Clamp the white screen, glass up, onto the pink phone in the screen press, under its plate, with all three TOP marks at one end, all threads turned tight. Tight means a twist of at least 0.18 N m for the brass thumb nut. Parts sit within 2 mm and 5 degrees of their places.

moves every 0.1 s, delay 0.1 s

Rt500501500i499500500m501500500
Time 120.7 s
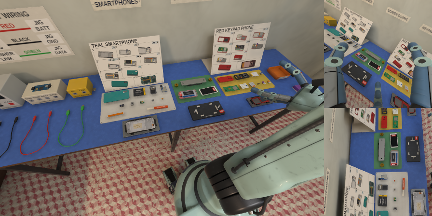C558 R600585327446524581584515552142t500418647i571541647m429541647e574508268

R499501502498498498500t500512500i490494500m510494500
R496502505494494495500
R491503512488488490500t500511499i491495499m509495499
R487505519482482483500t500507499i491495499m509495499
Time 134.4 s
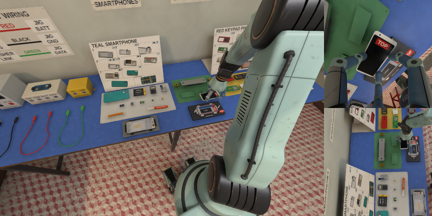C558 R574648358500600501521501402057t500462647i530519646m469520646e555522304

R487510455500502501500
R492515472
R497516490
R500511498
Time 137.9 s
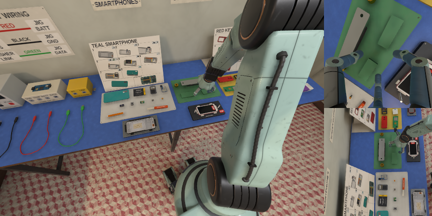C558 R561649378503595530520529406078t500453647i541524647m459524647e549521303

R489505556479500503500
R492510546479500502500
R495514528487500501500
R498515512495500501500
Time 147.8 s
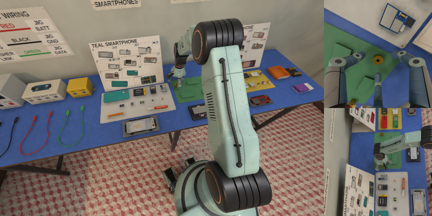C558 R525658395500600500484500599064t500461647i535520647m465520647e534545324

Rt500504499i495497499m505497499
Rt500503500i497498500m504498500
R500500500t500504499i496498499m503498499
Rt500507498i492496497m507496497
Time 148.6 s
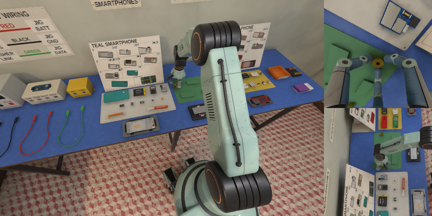C558 R525660395500600500483500598034t500474646i521512646m478513645e534546325

R500500500500501500500t500505500i496497500m504498500
Rt500505500i495497500m504498500
R500499500t500505500m504498500
R500493500t500505500i499500500m504498500
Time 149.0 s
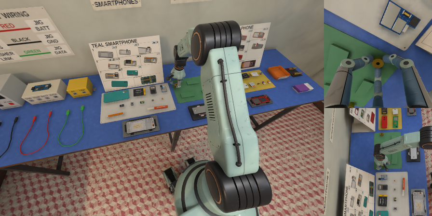C558 R525660395500600500483500599026t500479647i518510647m481511647e534546325

R500484499500499500500t500501499i498499499m501500499
R501472498500493500500t500505497i492495496m507496497
R503463494500485500500t500509496i486491493m512493494
R506464487500472499500i488492494m511493495
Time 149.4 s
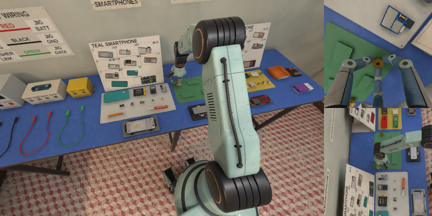C558 R525653395499600500479500598024t500481647i517510647m482511647e534542322

R510472478500459499500t500509496i488493494
R513482472499452500500t500510495i487492493m512493493
R515490468499450500500t500511494i485491492m514492492
R515496466499450499500t500512495m515492492
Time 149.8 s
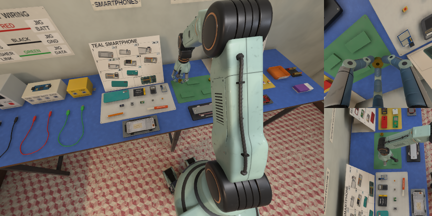C558 R529641386499600500430499572022t500482646i516509647m483510646e537531313

R515499465500450499500m514492493
R516500465500450499500
R516501465499450499500
R516501465499450499500
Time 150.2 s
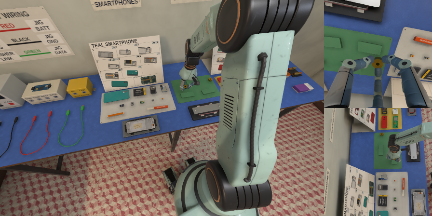C558 R536640371500600501400500505021t500482646i516509647m483510646e539522304

R516500466499450499500
R516500466499450499500
R515501465499451500500
R515501467500458500500
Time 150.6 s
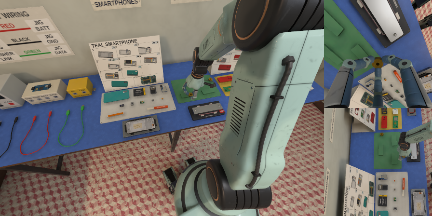C558 R543641356500600500424500435021t500482646i516509647m483510646e542516295

R514500469500466499500
R511500475500479499500
R507500483499490500500
R504500492t500510495i487492493m511492494
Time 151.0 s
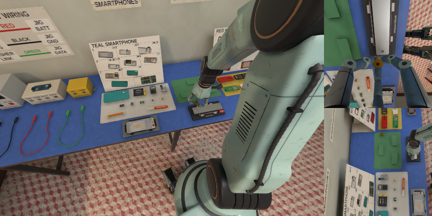C558 R549641343500600501465501406021t500482646i516509647m483510646e543511287

Rt500508497i489493495m509494496
hold
hold
R501506499t500509496m510494495
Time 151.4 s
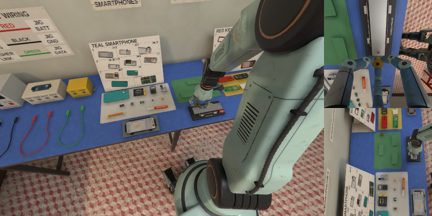C558 R550641341500600500468500405022t500481647i516509647m483510646e544511286

R501512498
R501514499
R500514500
R500513500
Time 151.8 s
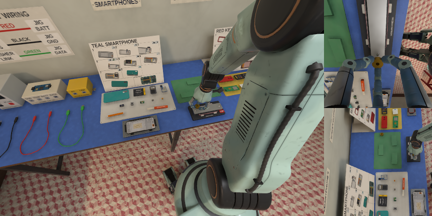C558 R550645340500600500468500405022t500481647i516509647m483510646e544512289

R500513499
R500510500
R500507500
R500504500
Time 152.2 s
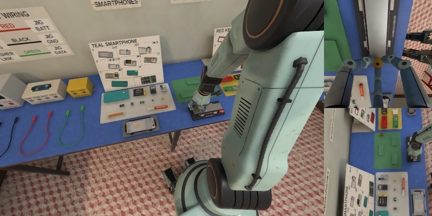C558 R550651340500600500468500405022t500481647i516509647m483510646e544515293

R500502500501501500500
R500501500501504500500
R500500500500510500500
R500500500500529500500
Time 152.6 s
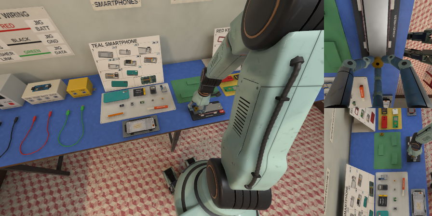C558 R550652340500600500465500406022t500481647i516509647m483510646e544515294

R500500499500548500500i489494494
R500500499500557500500i488493494m510493495
R499501500500558501500t500511495i487493493m512492494
R499500500500559501500t500512494i486492492m513491493
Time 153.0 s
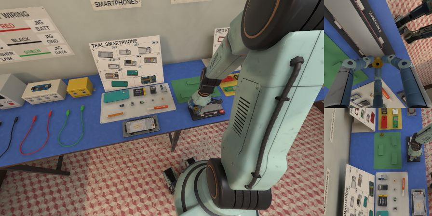C558 R550652340500600500417500444022t500481647i516509647m483510646e544515294

R500500500500559500500i485492492m514491493
R500500500500560500500
R500500500500559501500i485491492
R500500500500559501500
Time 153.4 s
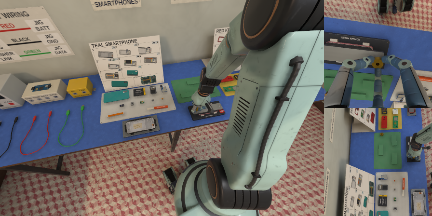C558 R550652340500600500405500530021t500482646i515509646m483510646e544515294

R500500501500560500500
R500500501500560500500
R500500500500559500500
R500500500500559500500
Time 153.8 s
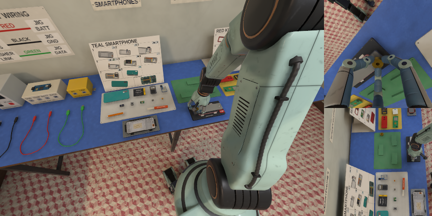C558 R550652341500600500464500593021t500482646i516509647m483510646e544515295

R500500500500559501500
R501500500500559501500
R501500500500560500500
R500500500500559500500
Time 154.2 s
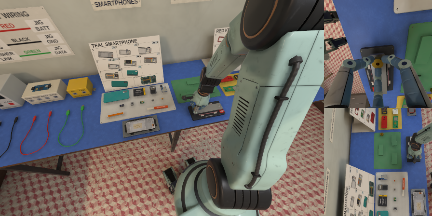C558 R550652341500600500551500586021t500482646i516509647m484510646e544515295

R500500500501559500500
R501500500500559500500
R501500499500559501500
R500500499500560500500
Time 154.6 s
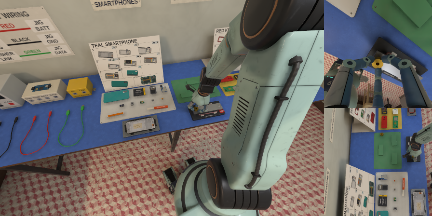C558 R550652341500600500599500515021t500482646i516509647m484510646e544516295

R500500499500559500500i484492492m513490493
R500500499500559500500
R500500499500559500500
R500500499500559500500
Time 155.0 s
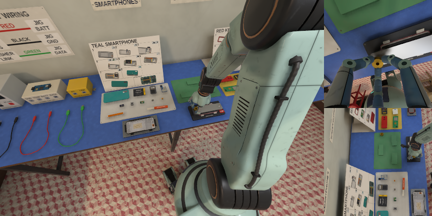C558 R550652341500600500573500432021t500481646i516509647m484510646e544515295

R500500499501555500500
R500500500501533500500
R500500500500512500500
Rt500511495i487494493m511492494
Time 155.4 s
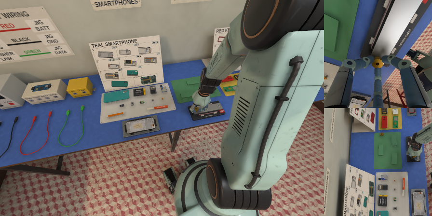C558 R550652340500600500509500400021t500481646i516509647m483509646e544515294

Rt500509497i489495495m508493496
Rt500507497i492496496m506495496
Rt500502499i497498499m502498499
R500501500500499500500t500499500i501500500m500501500
R500501500500496500500t500497500i503501500m498501500
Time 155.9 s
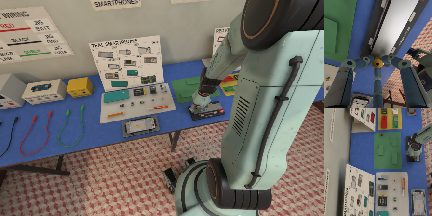C558 R550652341500600500507500400022t500481647i516509647m482509646e544515295

R500500500500491500500t500496500i504502500m497502500
R500500500500472500500m497502500
R499500500500452500500i503502500
R499501500500443500500
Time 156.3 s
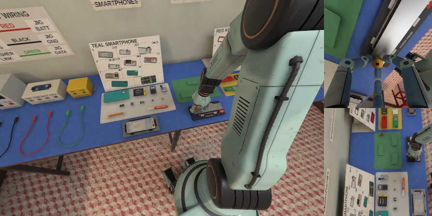C558 R550652340500600500528500404030t500477647i519511647m480511646e544515295

R500501500500440500500
R500500500500441500500t500499500
R500500501500441499500
R499500501500442499500
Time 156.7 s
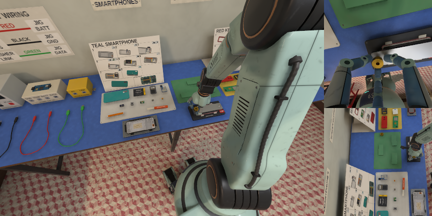C558 R550652340500600500592500461032t500476647i521512647m479512647e544515295

R500500500500441500500
R500500500500441500500
R500500500500442500500
R500500500499441500500
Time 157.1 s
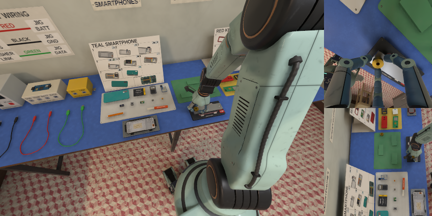C558 R550652341500600500589500546033t500475647i521512647m479512647e544516295

R500500500499440499500
R500500500500441499500
R500500500500441500500
R500500500500441500500
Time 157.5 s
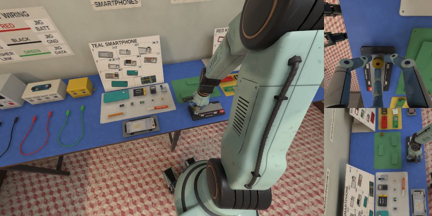C558 R550652341500600500519500598033t500475647i521512647m479512647e544516295

R500500500500441500500
R500500500500440499500
R500500500500441499500
R500500500499441500500
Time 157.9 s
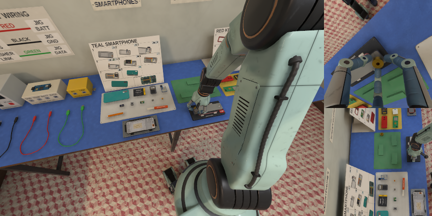C558 R550652341500600500436500576033t500475647i521512647m479512647e544516295

R500500500499441500500
R500500500500441499500
R500500500500442499500
R500500499500440500500
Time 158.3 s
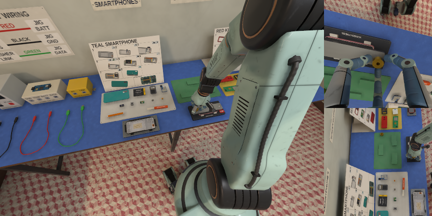C558 R550652341500600500400500498033t500475647i521512647m479512647e544516295

R500501500500442500500
R500500500500441500500
R500500500500446500500
R500500500500466500500
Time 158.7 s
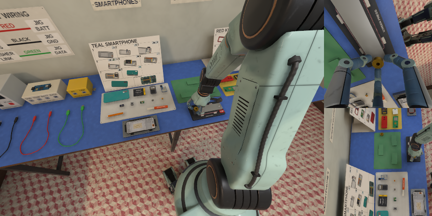C558 R550652341500600500439500420033t500475647i521512647m479512647e544516295

hold
hold
hold
Rt500505500i495497500m504498500
R500500500500501500500
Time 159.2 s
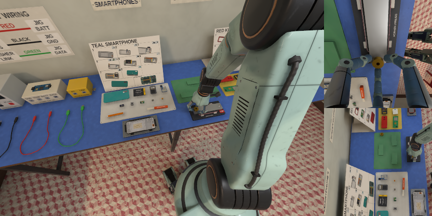C558 R550652341500600500466500406033t500475647i521512647m479512647e544516295

Rt500505500i495497500m504498500
R500499500500502500500t500505500i495497500m504498500
R500499500500504500500t500501500i499500500m504498500
R500500500500509500500t500502499i497498498m501499499
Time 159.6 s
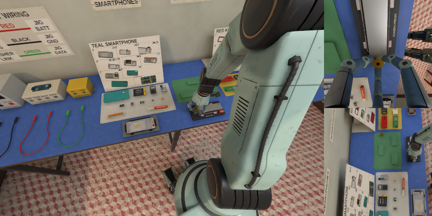C558 R550652341500600500464500407025t500480647i517510648m482510647e544516295

R500500500500528500500t500506497i491495496m506496497
R500500500500548500500t500511495i486492493m511493494
R500500500500557500500t500513495i483492492m513492493
R500500500500560500500t500513494i482492491m514491492
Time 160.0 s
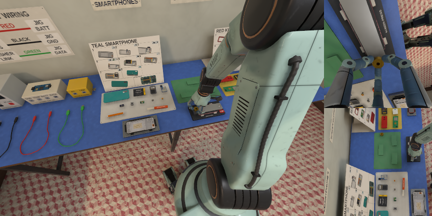C558 R550652341500600500430500429022t500481647i517508647m484510646e544516295

R500500500500559500500
R500500500500558500500
R500500500500559500500
R499500500500560500500
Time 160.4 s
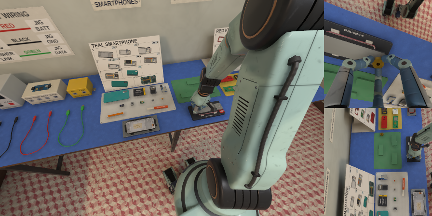C558 R550652341500600500400500510021t500481646i517508647m484510646e544516295

R500500500501560501500
R500500500501559501500
R500500500500560500500
R500500501500559500500i482494491m514490492
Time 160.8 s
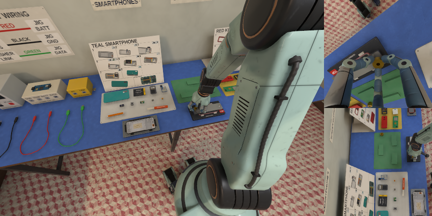C558 R550653340500600500446500584021t500482646i516508647m484510646e544516295

R500500501500560501500
R500500500500559501500
R500500500500558500500
R500500500500559500500
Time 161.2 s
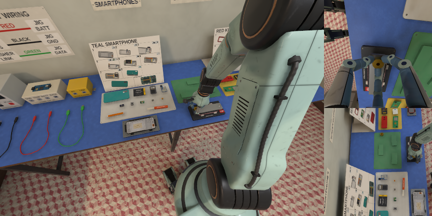C558 R550653341500600500532500595021t500481646i516508647m484509646e544516295

R501500500500559500500
R501500500500560500500
R500500500501559500500
R501500500501559500500
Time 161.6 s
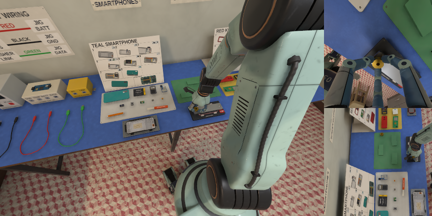C558 R550653341500600500594500534021t500481646i516509647m484509646e544516295

R501500499500559501500
R500500499500558501500
R500500499500559500500
R500500499500560500500
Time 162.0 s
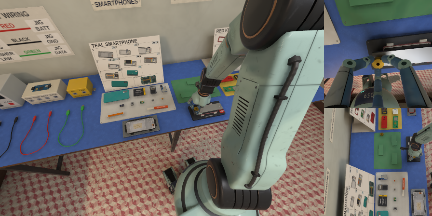C558 R550653341500600500586500448021t500481646i516509647m484509646e544516295

R500500499500559500500
R500500499500556500500
R500500500500534500500
R500500500500512500500
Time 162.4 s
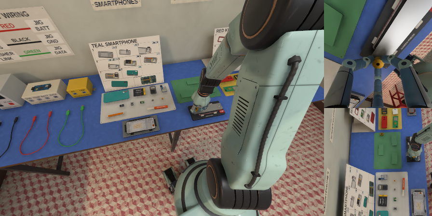C558 R550653341500600500515500401021t500481646i516509647m484509646e544516295

hold
hold
R499499499500499500500t500509496i486496493m511493494
R499499499500498500500t500503499i495498498m504497498
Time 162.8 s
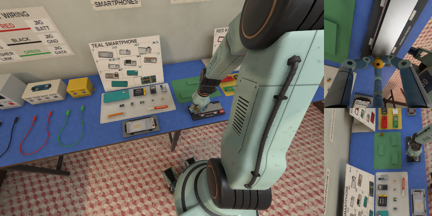C558 R550653341500600500504500400021t500481646i516509647m483509646e544516295

R500500500500496500500t500499500i501500500m499501500
R500500500500491500500t500497500i503501500m497502500
R500500500500472500500t500495500i504502500m496503500
R500500499500452500500m497502500
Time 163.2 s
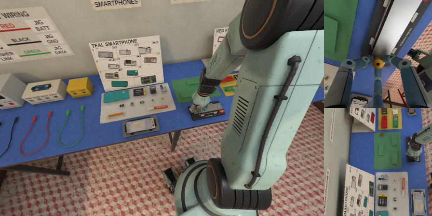C558 R550653341500600500512500401025t500479647i518510647m482510647e544516295

R500500499500443500500t500498500i503502500
R500499500500441500500
R500499500500441499500
R500500500500440499500
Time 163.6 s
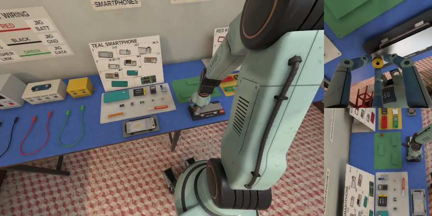C558 R550653340500600500579500439032t500476647i521511647m479512647e544516295

R499500500500441500500
R500500501500440500500
R500500500500441500500
R500500500499440500500
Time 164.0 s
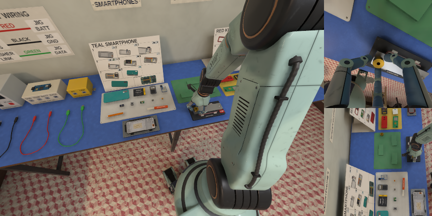C558 R550652340500600500597500524033t500476647i522512647m479512647e544515295

R500500500499441499500
R500500500500441500500
R500500500500442500500
R500500500500441500500
